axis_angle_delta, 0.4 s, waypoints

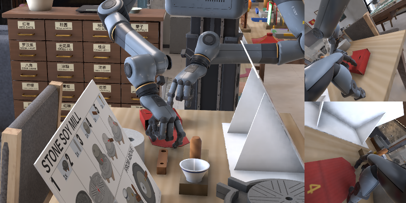R 660 37 9, 10 -4 -99, 47 88 1, 37, tips 16 10 114, 27 83 116, 6 44 75, -13 40 67. L 412 15 42, 14 -5 -99, -95 28 -15, 50, tips 17 -1 123, 28 -91 125, 6 -44 75, -13 -40 67. Base. Camera 1903 437 555, -90 -31 -31, -33 94 1

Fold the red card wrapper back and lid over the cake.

right position: -0.5 -0.3 -0.1; rotation: 0.89 -0.45 0.04 2.9; gripper: 3.7; thumb: 0.0 0.0 0.0; index: 0.0 -0.1 0.0; middle: 0.0 0.0 0.0; ring: 0.0 0.0 0.0
left position: 0.0 0.1 -0.5; rotation: 0.46 0.87 0.21 1.0; gripper: 5.0; thumb: 0.0 0.0 0.0; index: 0.0 0.0 0.0; middle: 0.0 0.0 0.0; ring: 0.0 0.0 0.0
